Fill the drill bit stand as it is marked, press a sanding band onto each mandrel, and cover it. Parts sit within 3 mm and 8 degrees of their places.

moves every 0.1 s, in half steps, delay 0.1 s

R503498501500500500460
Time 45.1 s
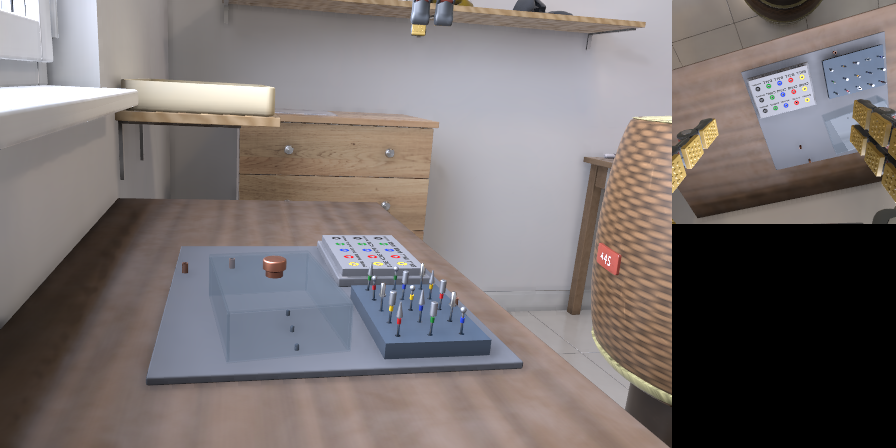C514 R525485433499600500498500400132e610355429

R501506490500498500460
R497520472498492501460
R492536451499488503500
R488550433499484503460
R487556424499482503460
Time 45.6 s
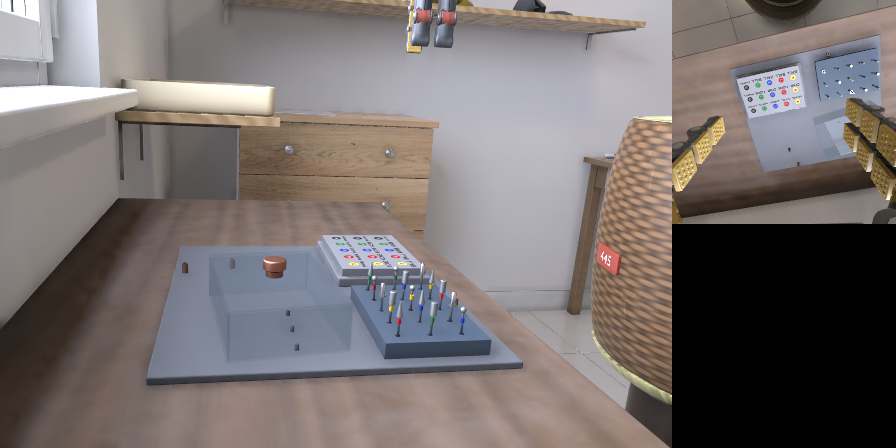C514 R523492425499600500505500400117e606356427

R488558421498480504460
R488556421496480505460
R491556422498480504460
R488556421498480504460
R486558422496482505460
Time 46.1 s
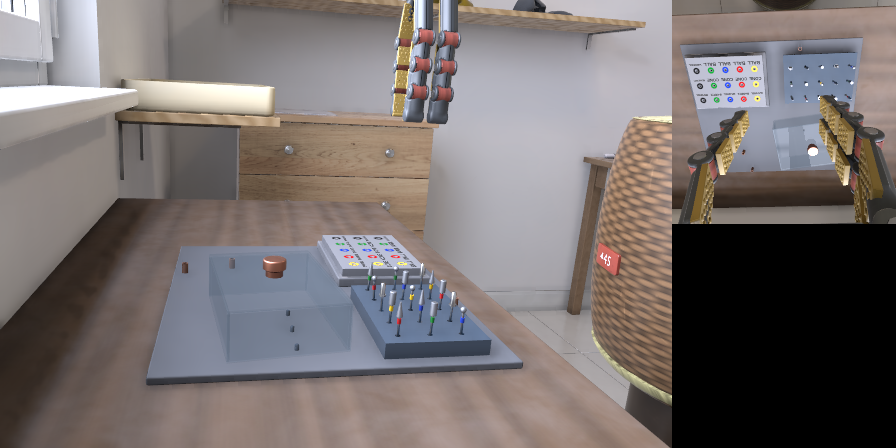C514 R519508403497600500523500403072e593362420

R488560426495478503460
R489560427496474505460
R491566433498478504464
R491572442497488502500
R492576458497496502500
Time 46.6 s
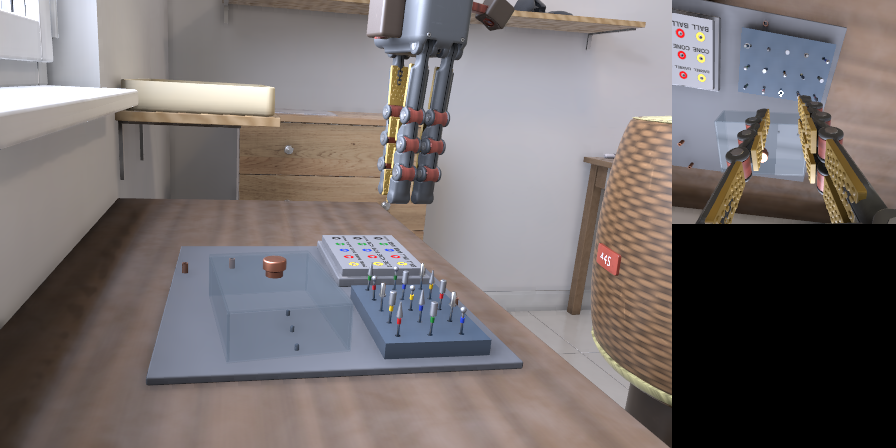C514 R516526383495600498541500409026e580372408

R493576476
R497562490
R499546498
R501526502
R501508502
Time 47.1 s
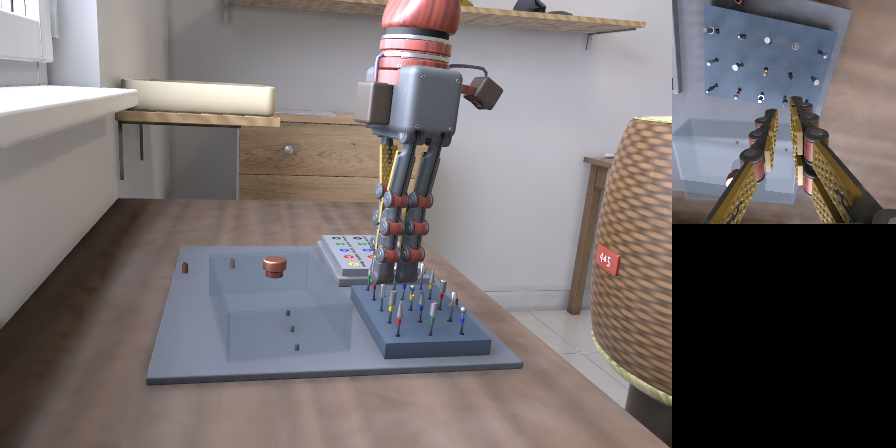C514 R514544377495600497542499409013e568384401

hold
hold
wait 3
R502494503
hold
hold
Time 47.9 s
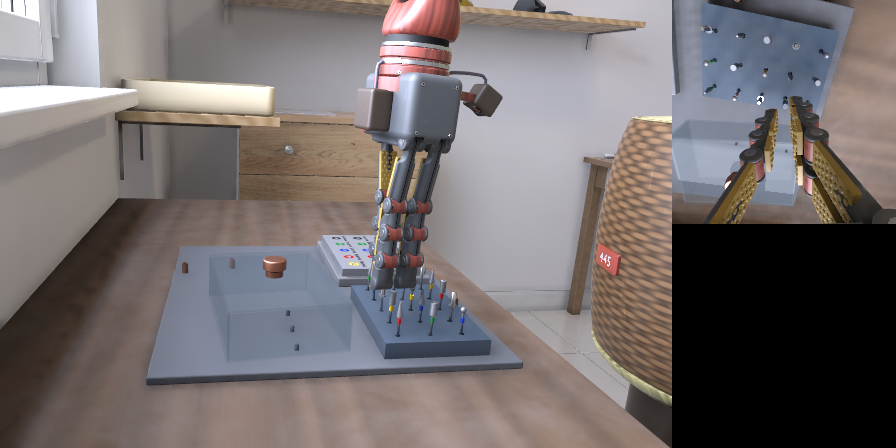C514 R514544378495600497542499409013e567385401

hold
R504500500502500499500
R505504497
R503516498
R500524500
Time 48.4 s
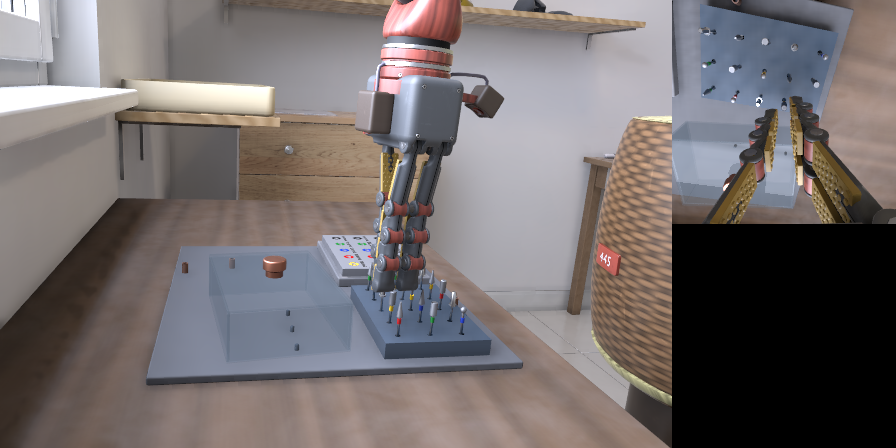C514 R515545377495600497542500409013e567385400

R501520502
R501510502500500500487
R503502501
hold
hold
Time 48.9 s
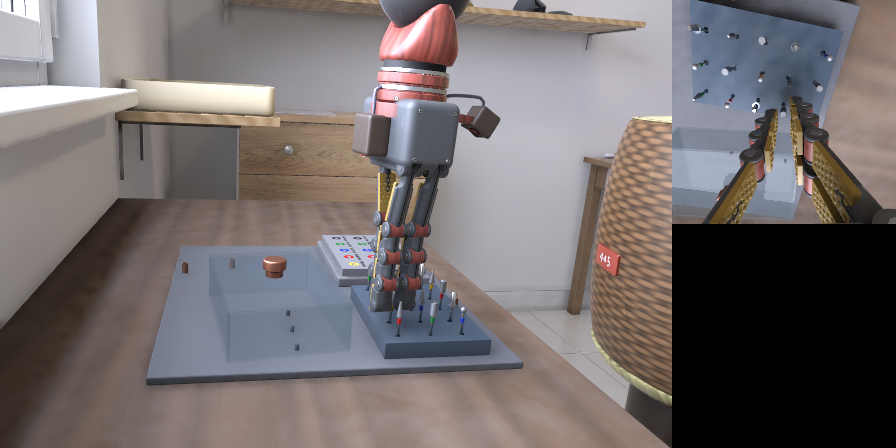C514 R515550377495600498542500409012e564389399

hold
hold
hold
hold
R502482503
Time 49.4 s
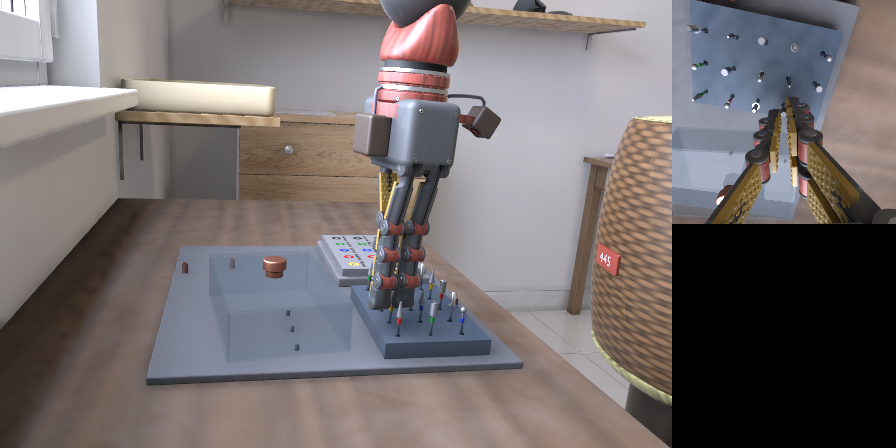C514 R515550377495600498542500409005e564389399

R502466503
R502444508
R500432516
R492440545502500499500
R483462577502500496500
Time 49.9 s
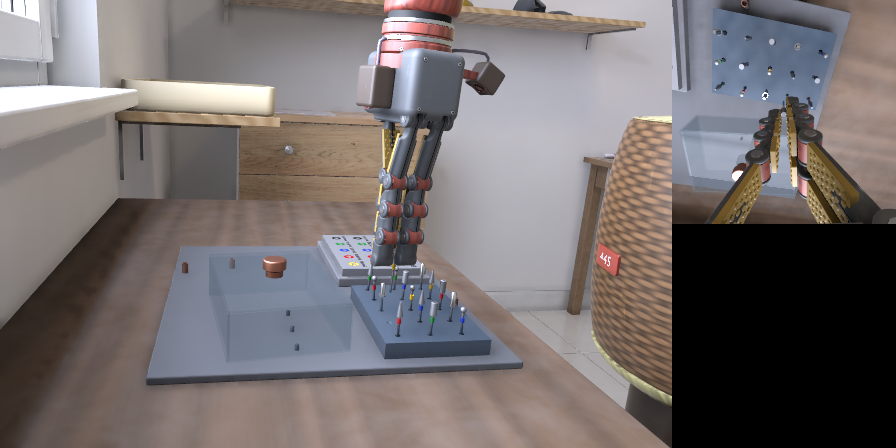C514 R514537379495600497542500409005e570382402

R480484596501500495500
R479494601502500496500
R480498600503500498500
R483500596503500498500
R485514585503500498500
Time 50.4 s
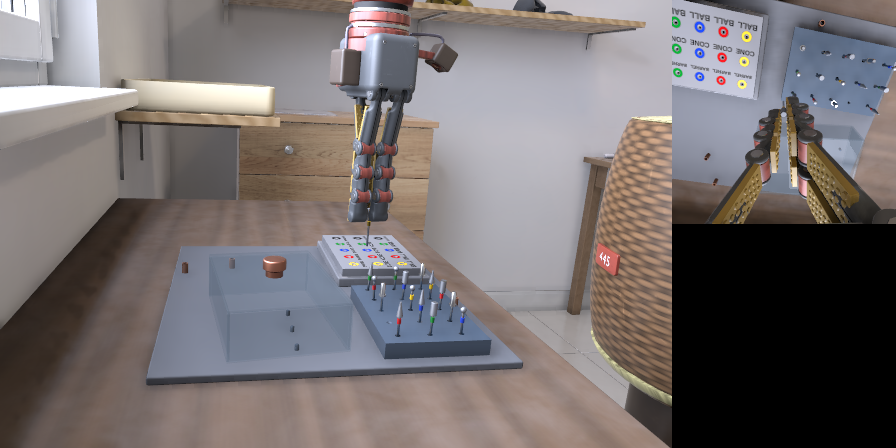C514 R508535405498600498542499409005e569379415

R488530570503500498500
R492540542
R498538515
R504522502
hold
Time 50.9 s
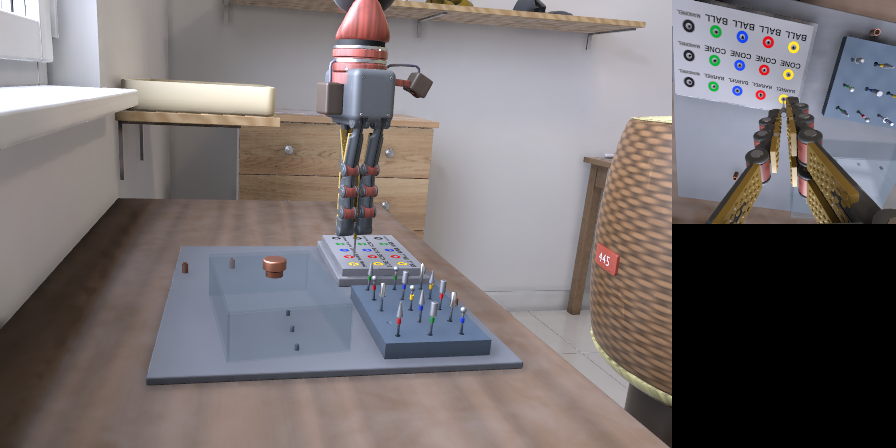C514 R505543417500600500542500409005e562385422

R503496501
hold
hold
R499502503499500498500
R498506504
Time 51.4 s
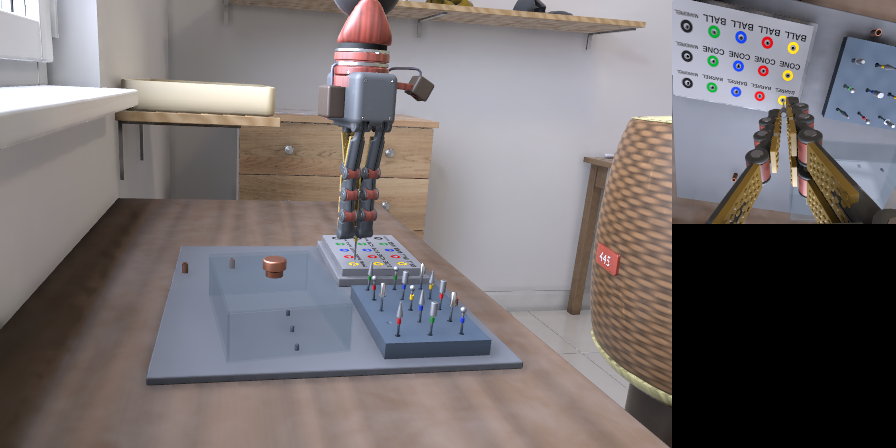C514 R506544417500600500542500409005e561386422

R500510504
R504512502
R503514501498500501500
R501518502
R501510502
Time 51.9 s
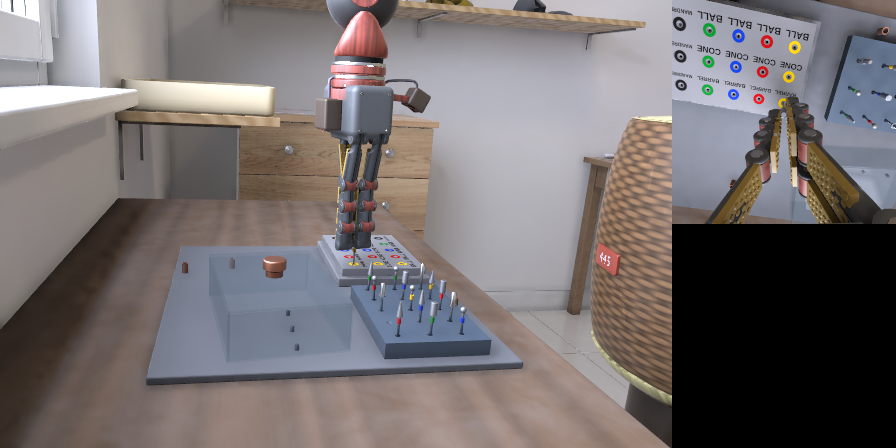C514 R505548417501600499542499409005e559388422

hold
R503500501
hold
R503500501500500500510
R503500501500500500507
hold
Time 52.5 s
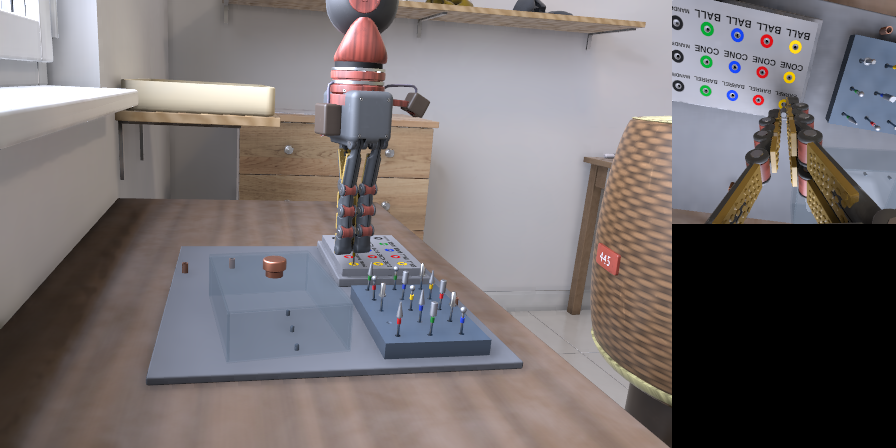C514 R505549417501600499542499409005e558389422

hold
hold
hold
hold
R502496503
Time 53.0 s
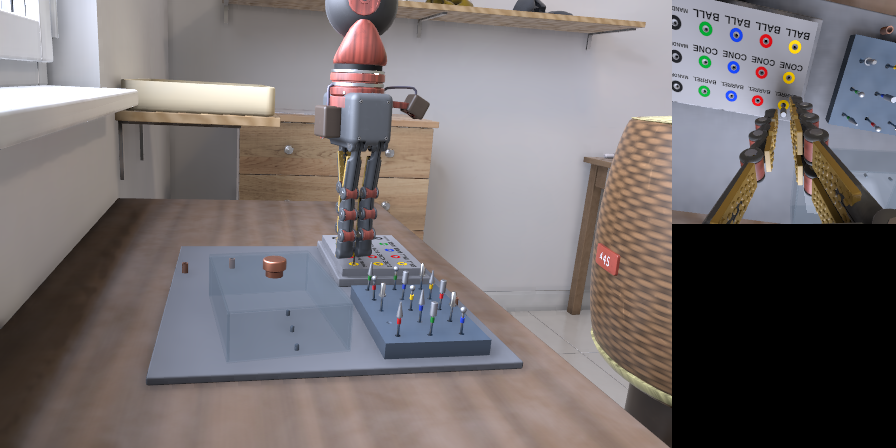C514 R505549417501600500542499409013e558390422

hold
hold
hold
R501480502
R505464497
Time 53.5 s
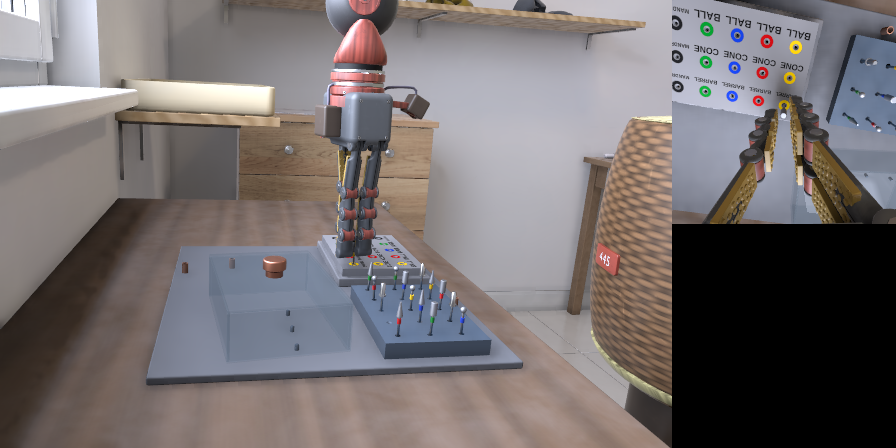C514 R505549417501600499542499409013e558389422

R522460478
R543468456503500501500
R559480439505500501500
R566492431505500501500
R564500432505500501500
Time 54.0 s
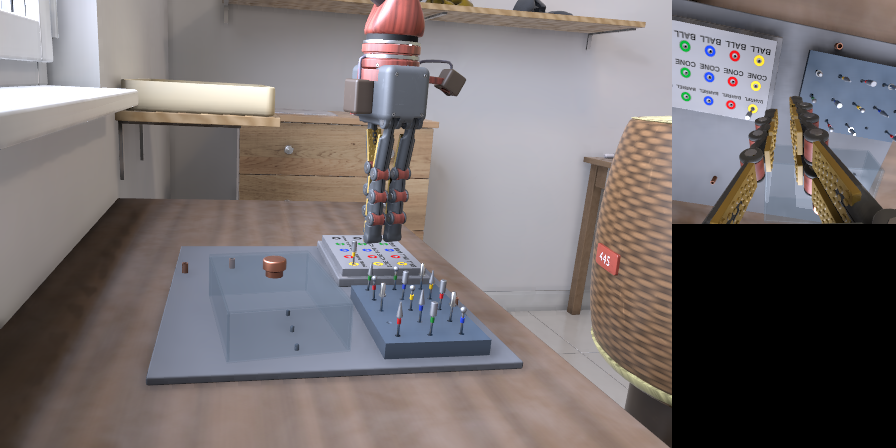C514 R515542407499600502542502409013e566382417

R558502440505500501500
R543510458
R527516475
R514510489
hold
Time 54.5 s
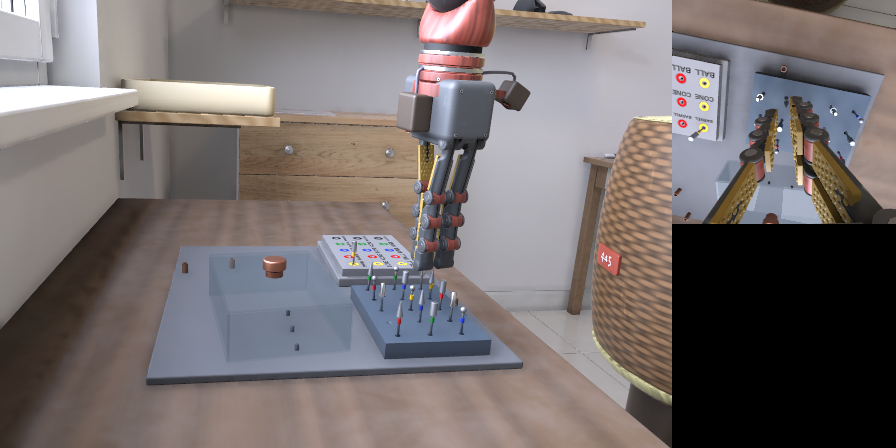C514 R527545394498600506542506409013e571381406

hold
hold
R502518503498500501500
R500534504496500500500
R502530503
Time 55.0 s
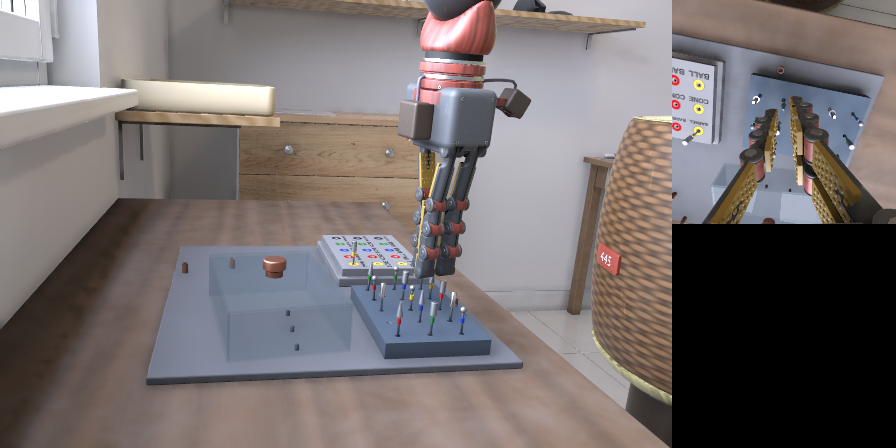C514 R527548394498600505542505409013e570383406

R501512502
hold
R504496502
hold
R501498502500500500487
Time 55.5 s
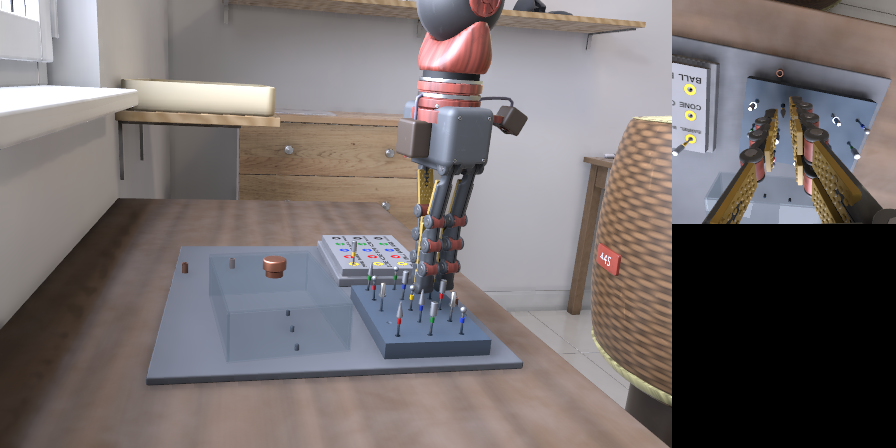C514 R527551394498600503542504409013e568386406

hold
R501498502
hold
hold
hold
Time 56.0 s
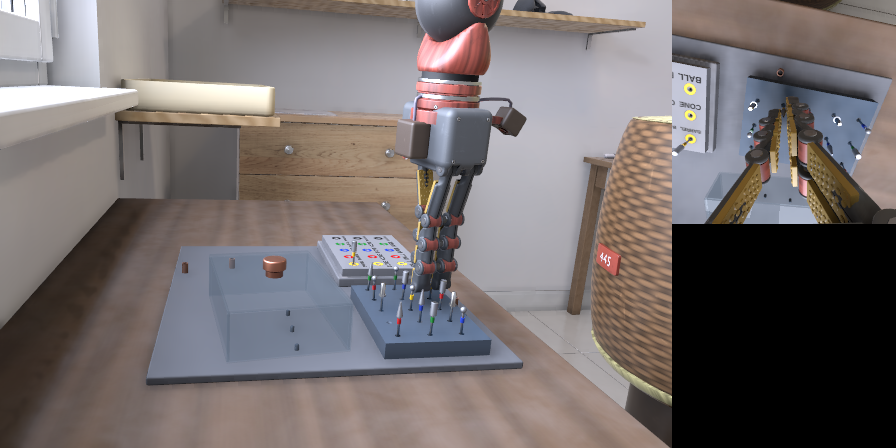C514 R527551394499600504542504409005e567386406

hold
hold
hold
hold
R503484501
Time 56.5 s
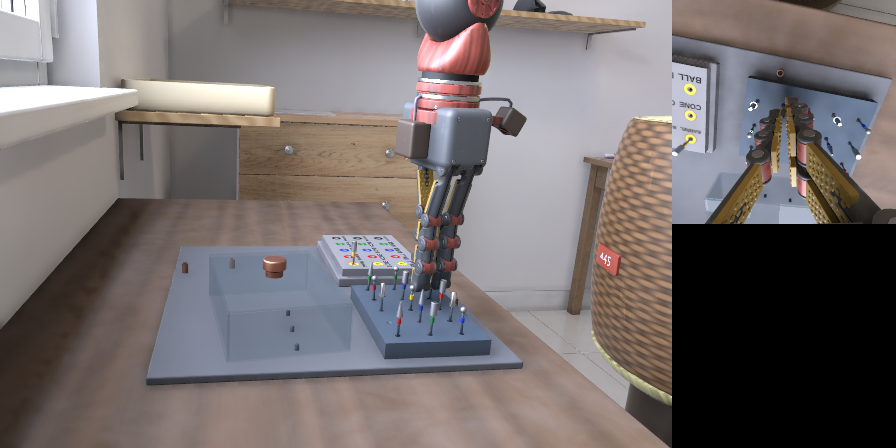C514 R527551394499600504542504409004e567386406

R503466501
R500444504
R495432512
R481442539
R465460567496500498500
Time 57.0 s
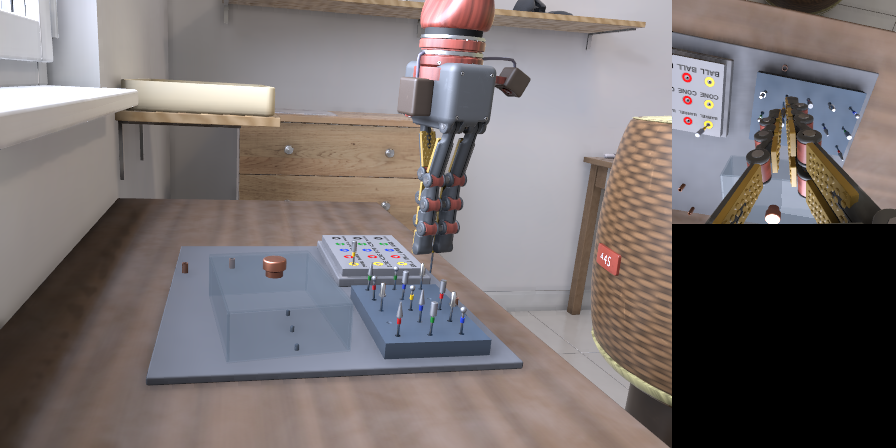C514 R526539396498600503542504409004e574379408

R458482583
R455498585497500499500
R462518574499500498500
R472532558500500500500
R487538533
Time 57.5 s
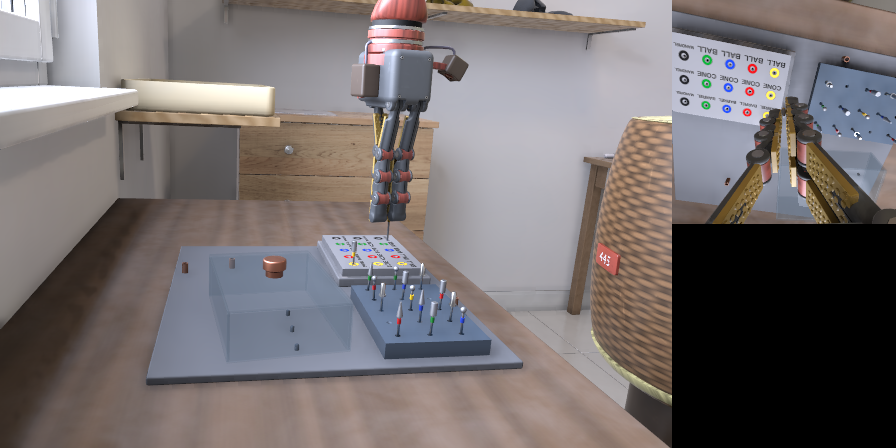C514 R514538416501600500542499409004e569379421

R498536513501500502500
R504520502
hold
hold
R501498502
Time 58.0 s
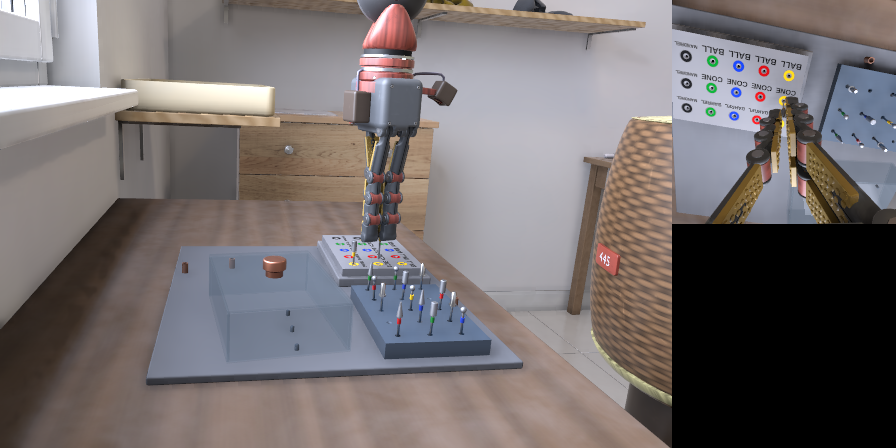C514 R513545419500600500542500409004e564384423

hold
R500502500499500498500
R500506500
R501510502499500498500
R503512501
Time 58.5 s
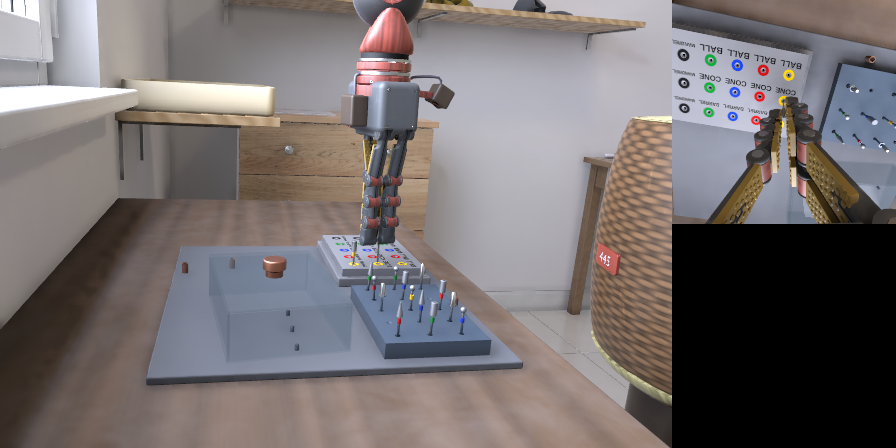C514 R513546419501600500542499409004e563385423

R504516502
R504518502
R501510502
R501502502
hold
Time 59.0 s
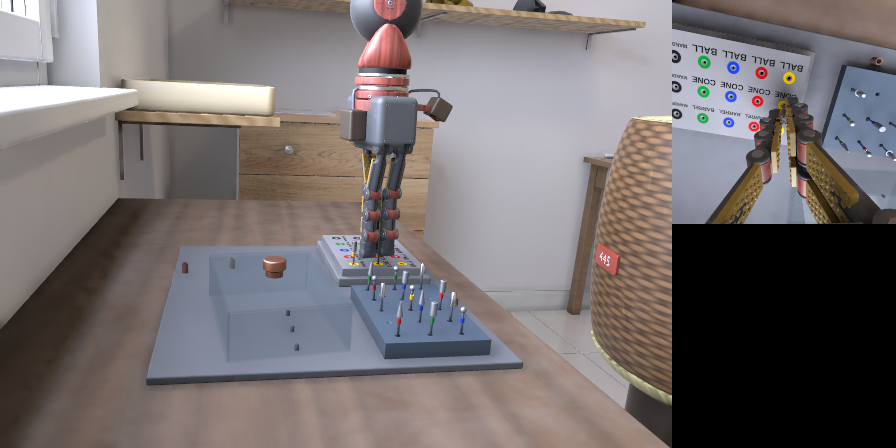C514 R513550419502600500542499409004e560388423

hold
R501500502500500500510
R501500502500500500507
hold
hold
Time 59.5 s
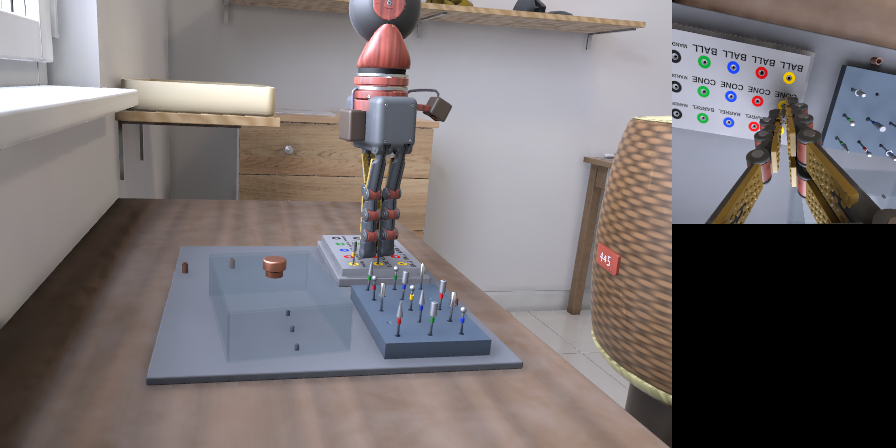C514 R513550419502600500542499409004e560388423

hold
R503498501
hold
hold
hold
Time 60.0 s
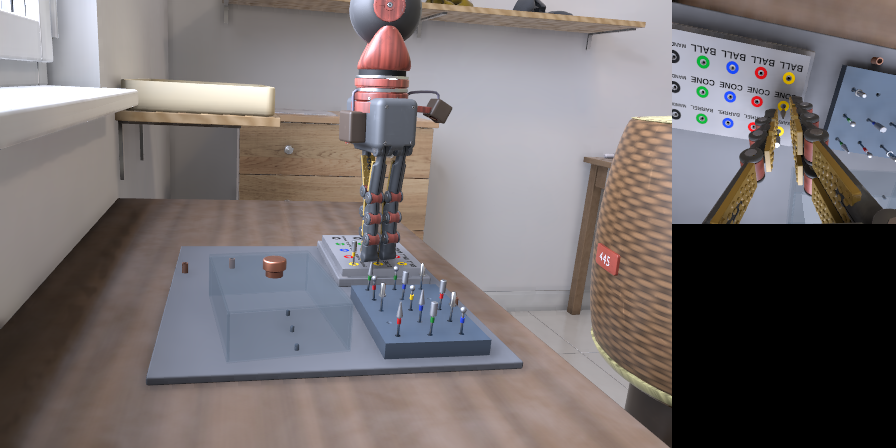C514 R513550419502600500542499409013e560388423

R501476502
R502454496
R508452467501500502500
R517466434503500501500
R520482409505500501500
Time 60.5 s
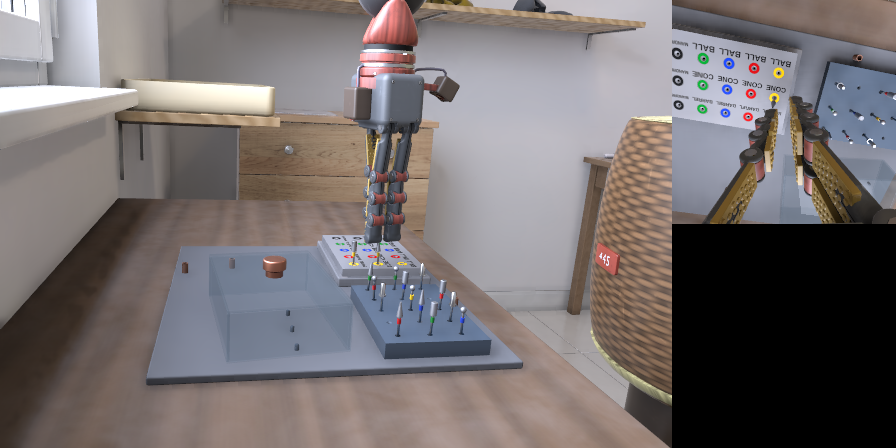C514 R514543414501600500542500409013e565383421

R520494400505500501500
R522500403504500500500
R520502416504500500500
R515508440
R512514461
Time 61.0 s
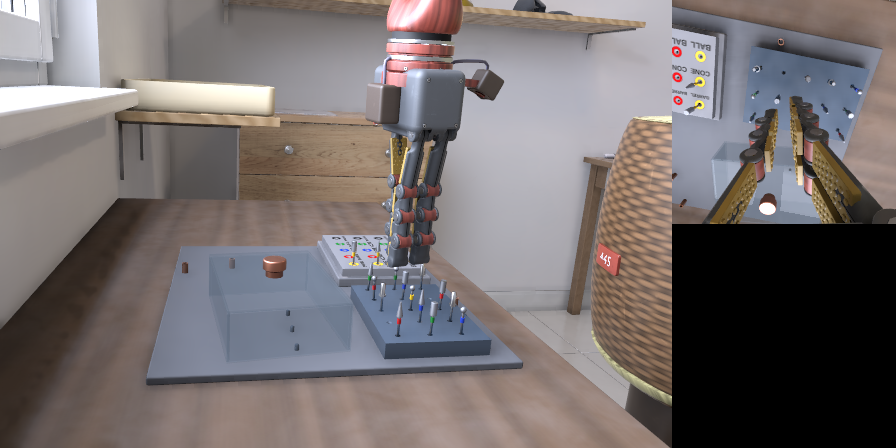C514 R519542389500600506542506409013e569383405

R506510483
R502502496
hold
hold
hold
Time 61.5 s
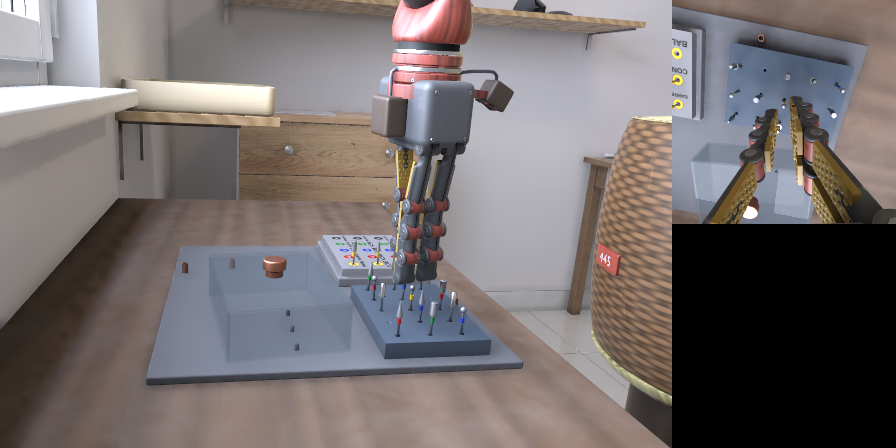C514 R520545385500600506542505409013e568385401

R501512502
R499526503497500499500
R502524503
R502510503
R504500502
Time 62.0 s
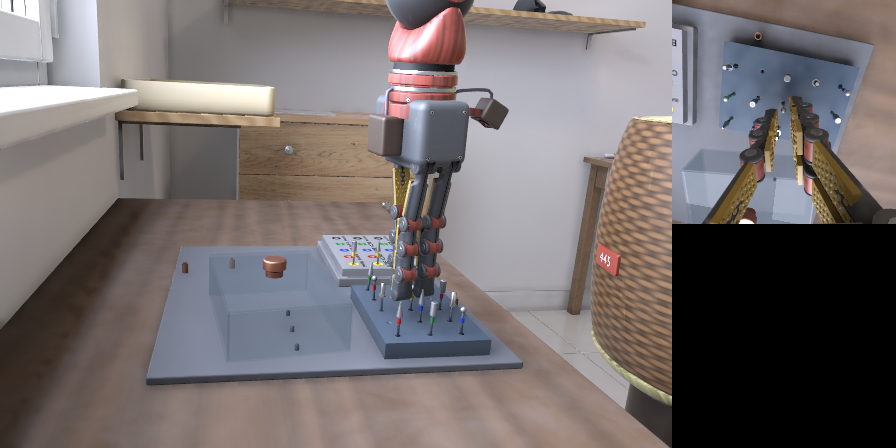C514 R520549385501600504542504409013e565388401

R504498502
hold
R501498502500500500487
hold
R501498502
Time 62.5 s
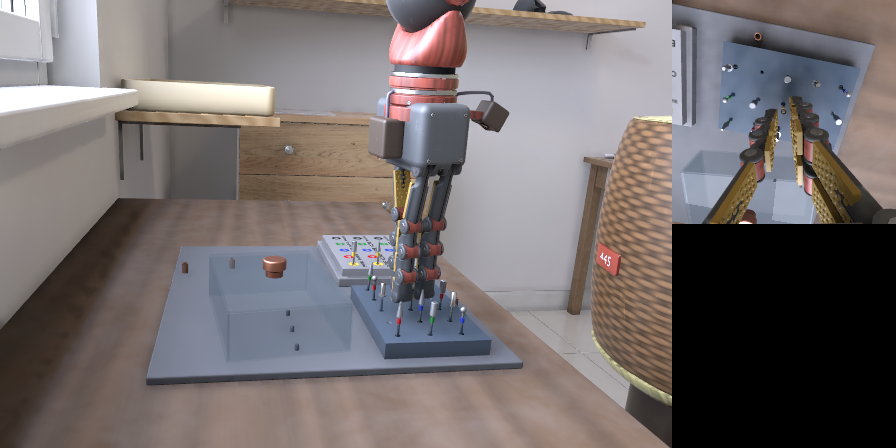C514 R520550385501600504542504409013e565388401

hold
hold
hold
hold
hold
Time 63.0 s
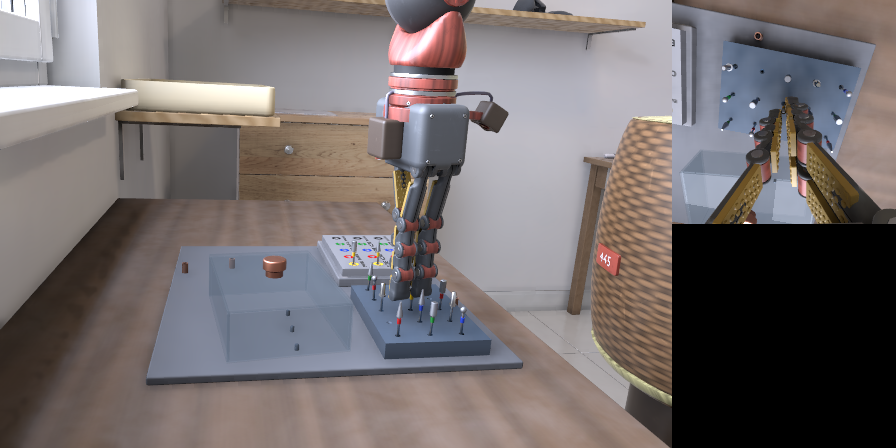C514 R520550385501600504542504409004e565388401

hold
hold
R503482501
R503464501
R502440508
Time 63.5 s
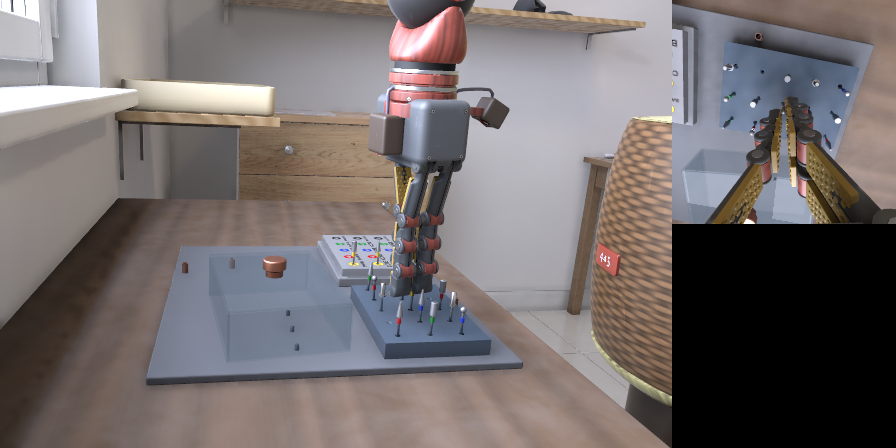C514 R520548385501600504542504409004e566387401

R502426522
R503438556497500499500
R503464591497500499500
R505486611496500500500
R505498611
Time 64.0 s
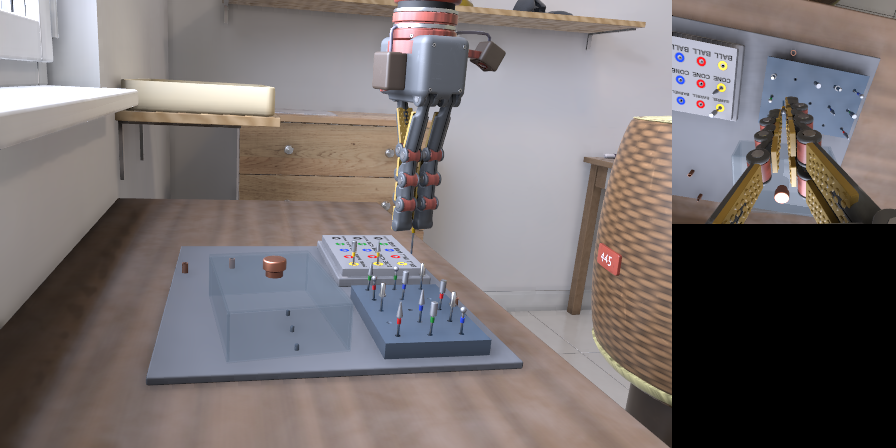C514 R520534399500600502542502409004e574377411

R506514601498500501500
R504528586
R504538554500500500500
R502542522
R503528505
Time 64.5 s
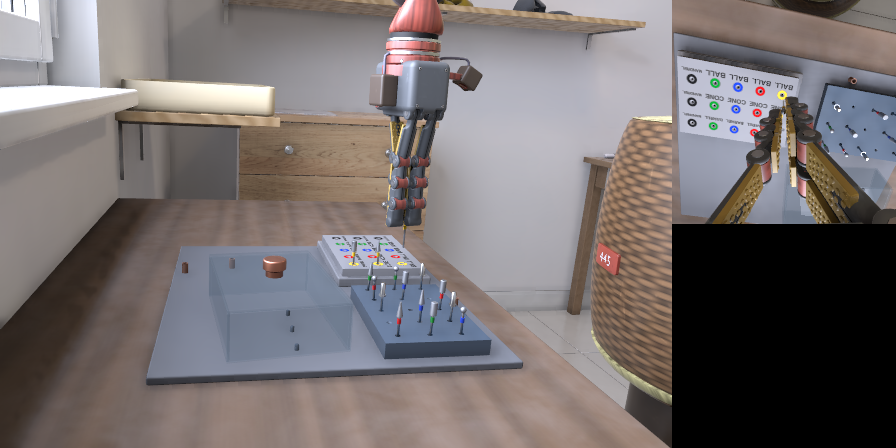C514 R521541420500600499542499409004e571379424

R503508501
hold
hold
R501502502
R499506503501500497500
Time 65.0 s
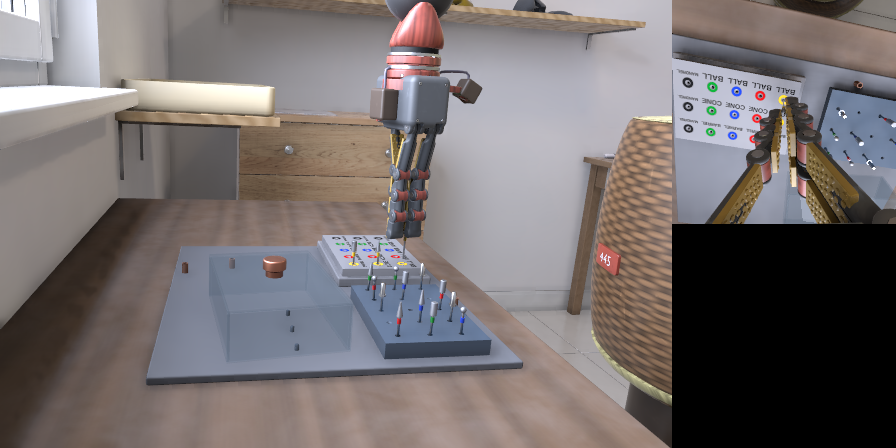C514 R521544420500600500542500409004e568381424

R501510502
R500512500
R503516501
R504516502
R504510502
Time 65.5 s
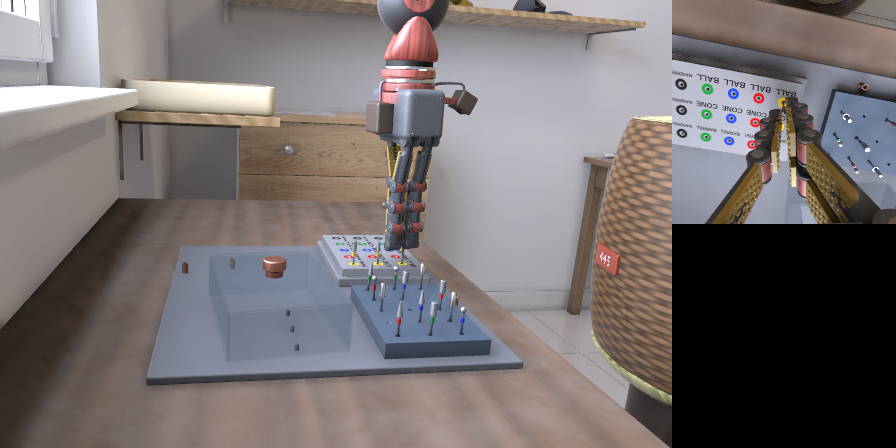C514 R521548420502600500542500409004e565384424

hold
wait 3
R503500501
hold
hold
R503500501500500500510
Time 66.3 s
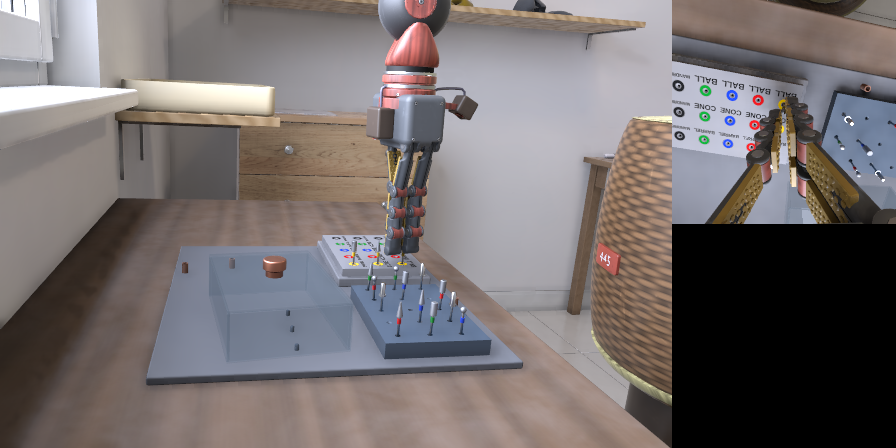C514 R521549420501600500542500409004e564385423

R503500501500500500507
hold
hold
hold
hold
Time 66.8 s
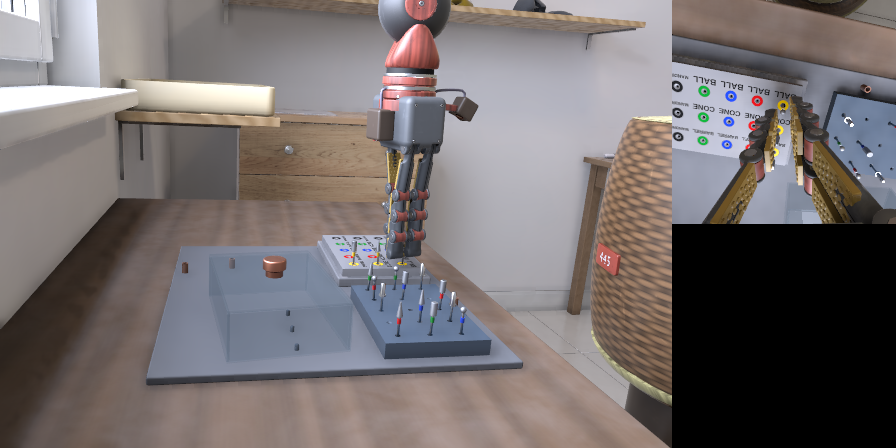C514 R521549420501600501542500409013e564385423

hold
hold
hold
hold
R501478502
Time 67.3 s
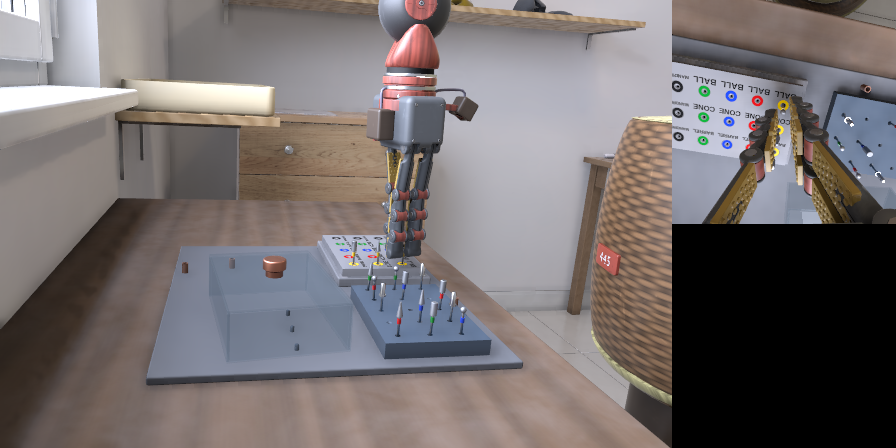C514 R521549420501600501542500409013e564385423

R502462496
R509458469498500501500
R519470438497500502500
R521482413496500505500
R525492404496500505500
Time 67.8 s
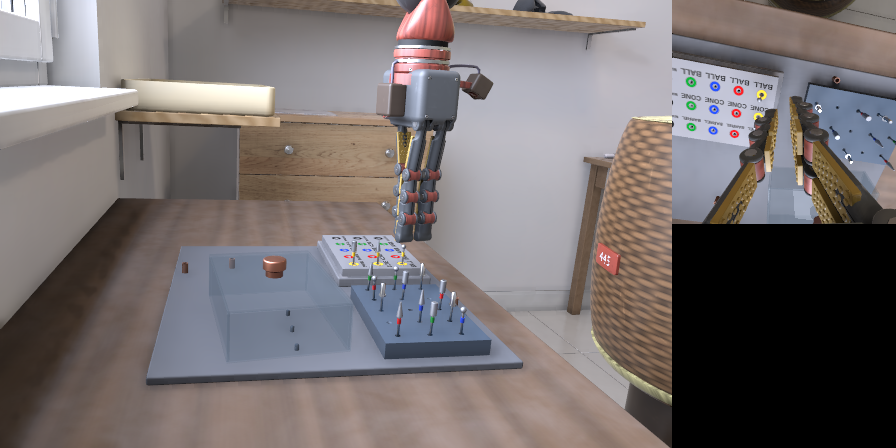C514 R523542411500600499542499409013e570380420

R521498406496500505500
R520504416495500503500e500504453
R517512439e492510463
R513516462e486514473
R509512483e489512486
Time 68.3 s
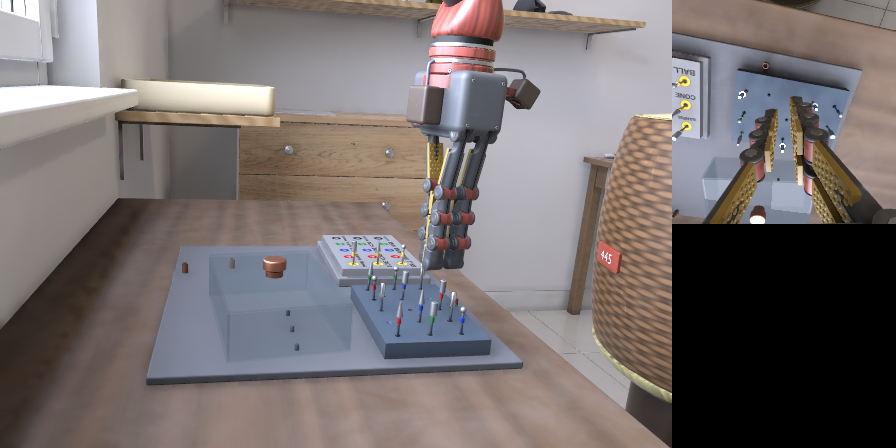C514 R528544389497600497542499409013e573379407

R502500496498500501500
hold
hold
R503512501499500503500
R503524501
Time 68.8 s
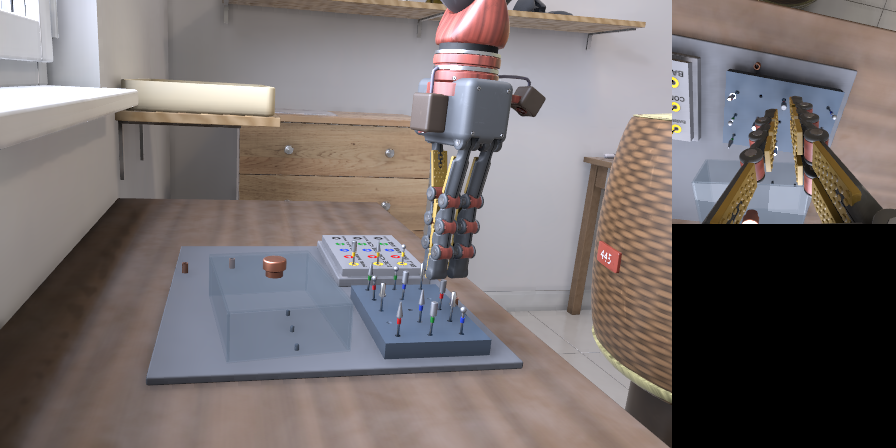C514 R529545388496600497542499409013e572380406

R503522501
R498510501
hold
hold
hold
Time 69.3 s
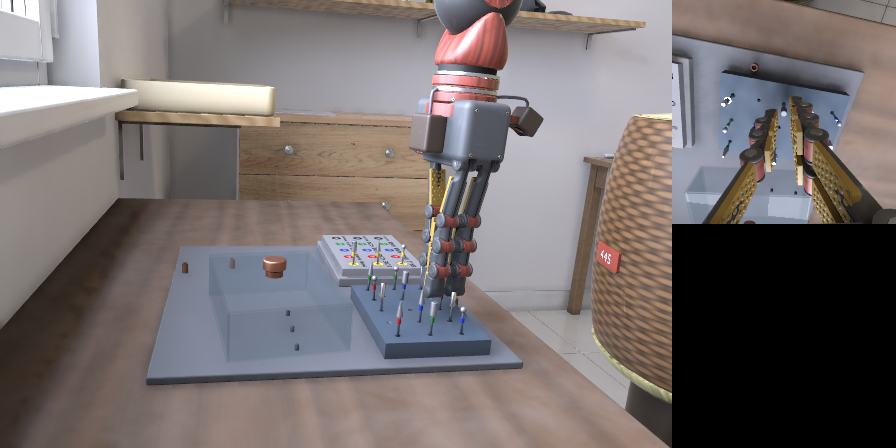C514 R528549388495600497542499409013e570384404

R503498501501500502487
hold
hold
R501498502
hold
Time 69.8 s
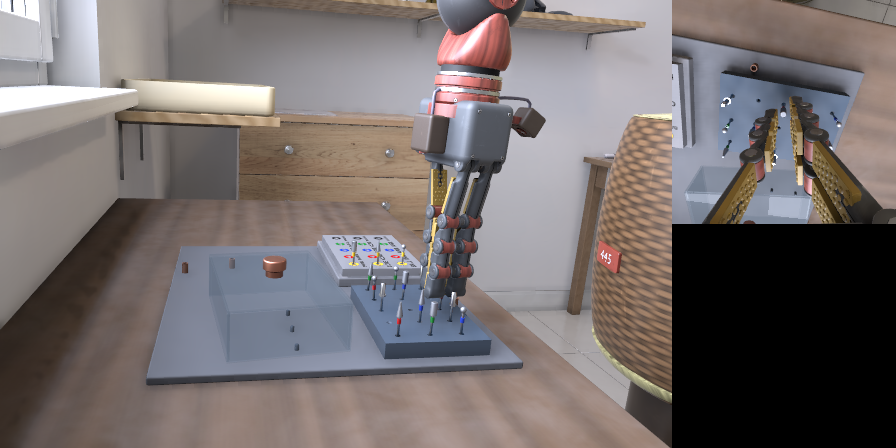C514 R529549388495600497542500409012e570384404

hold
hold
hold
hold
hold
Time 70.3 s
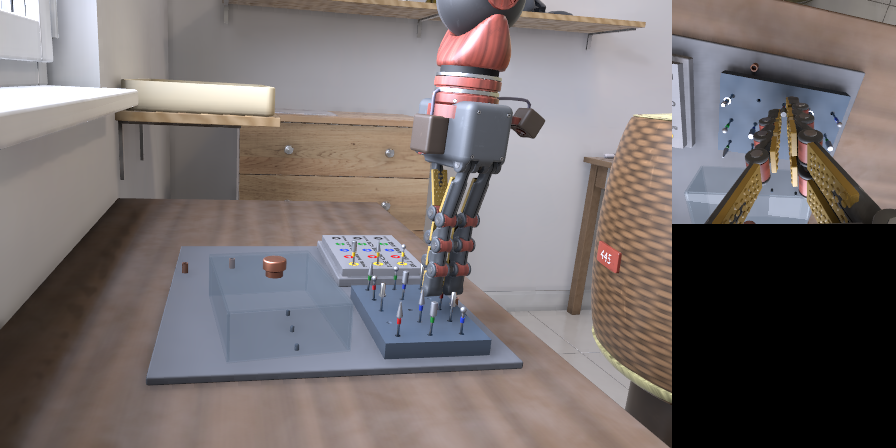C514 R529550388495600497542500409005e570384404

hold
hold
R504482502
R502464503
R500440507
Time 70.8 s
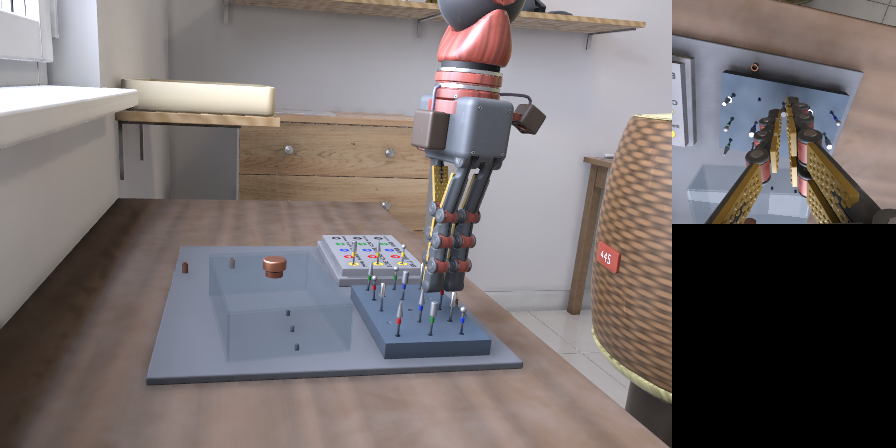C514 R529548388495600497542500409005e570383404

R494428517
R473442544501502497500
R454466571
R443486587501500495500
R440494591
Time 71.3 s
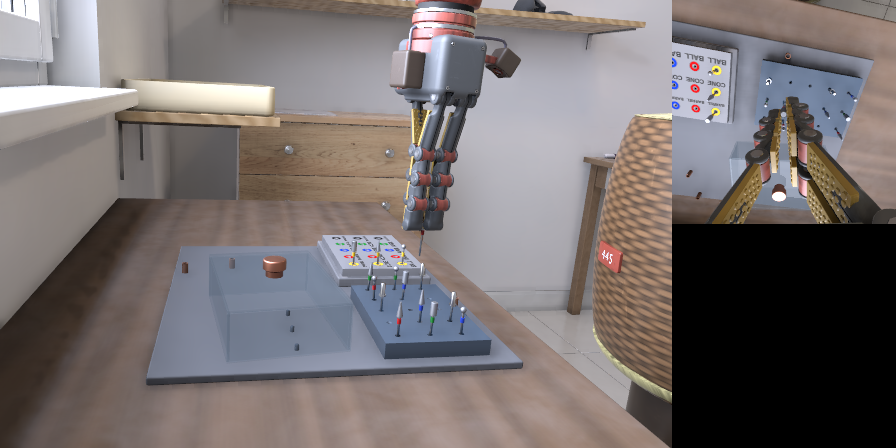C514 R522534399496600497542499409005e576375412

R442498590503500498500
R445500588505500497500
R452514580
R459528568504500500500
R476540542
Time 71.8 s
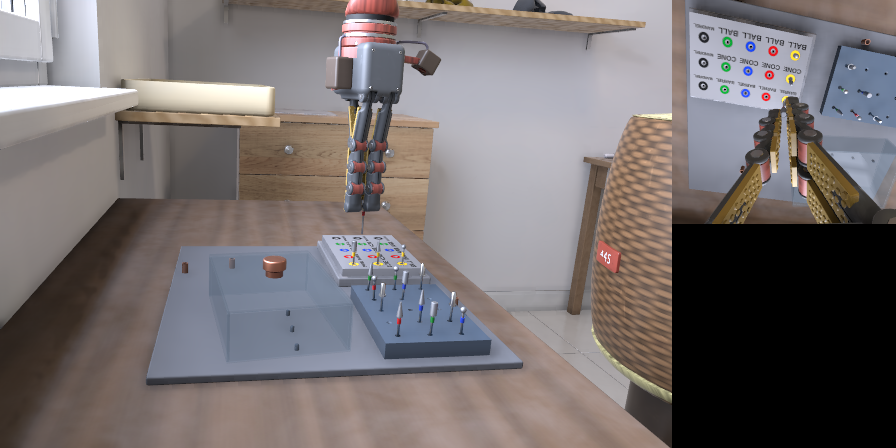C514 R506537421500600498542499409005e566380424

R491538517
R502524503
hold
R503498501500500500500
hold
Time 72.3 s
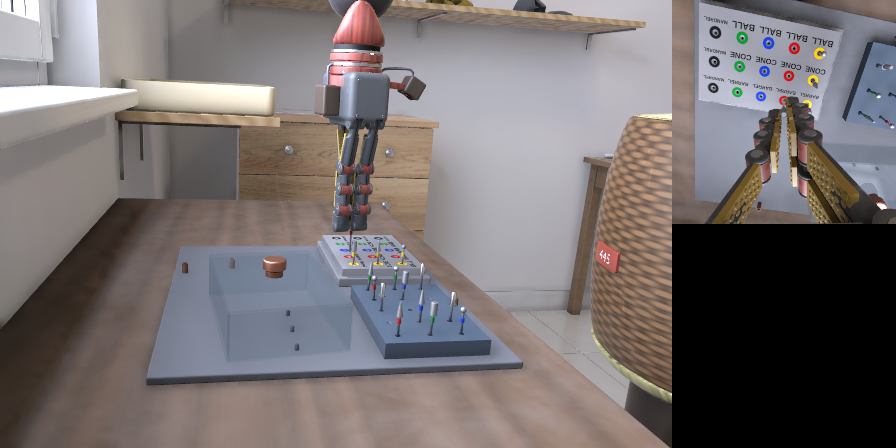C514 R504543425499600500542500409005e561386427

hold
R500502500
R500508500
R501510502
R501512502
